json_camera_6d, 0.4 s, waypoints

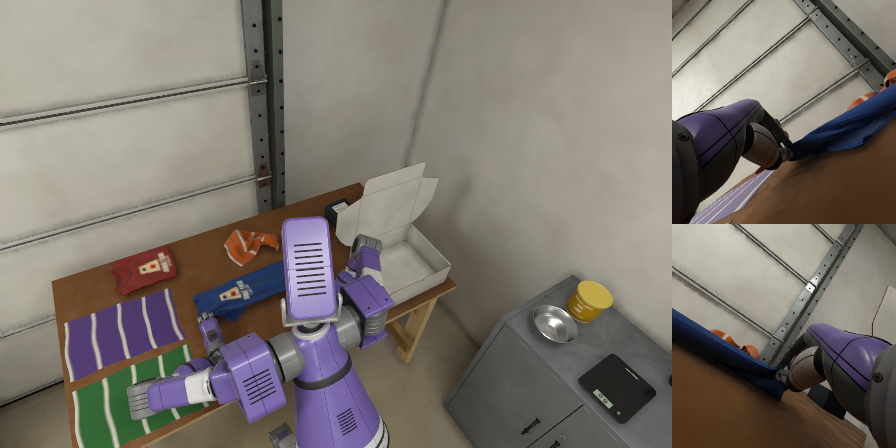R -117 229 1681, -46 -12 88, -22 -94 -24, 0, tips 17 46 122, 22 58 126, 4 53 125, -12 50 122. L -481 363 1509, -46 -11 88, 23 94 24, 0, tips 17 -43 123, 22 -58 126, 5 -56 125, -12 -51 122. Base. Camera 1390, 8 -71 -70
{"right": {"position": [-0.117, 0.229, 1.681], "rotation": [-0.860, 0.309, -0.406, -0.224, -0.944, -0.243], "gripper": 0.000, "thumb": [0.017, 0.046, 0.122], "index": [0.022, 0.058, 0.126], "middle": [0.004, 0.053, 0.125], "ring": [-0.012, 0.050, 0.122]}, "left": {"position": [-0.481, 0.363, 1.509], "rotation": [0.857, -0.312, 0.409, 0.230, 0.944, 0.238], "gripper": 0.000, "thumb": [0.017, -0.043, 0.123], "index": [0.022, -0.058, 0.126], "middle": [0.005, -0.056, 0.125], "ring": [-0.012, -0.051, 0.122]}, "base": [0.000, 0.000, 0.000]}

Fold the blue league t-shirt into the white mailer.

{"right": {"position": [-0.108, 0.246, 1.677], "rotation": [-0.860, 0.310, -0.405, -0.256, -0.949, -0.182], "gripper": 0.000, "thumb": [0.021, 0.077, 0.103], "index": [0.019, 0.033, 0.114], "middle": [0.004, 0.045, 0.120], "ring": [-0.012, 0.050, 0.122]}, "left": {"position": [-0.473, 0.380, 1.504], "rotation": [0.859, -0.310, 0.407, 0.258, 0.949, 0.180], "gripper": 0.000, "thumb": [0.021, -0.076, 0.104], "index": [0.019, -0.033, 0.114], "middle": [0.005, -0.044, 0.119], "ring": [-0.012, -0.051, 0.122]}, "base": [0.000, 0.000, 0.000]}
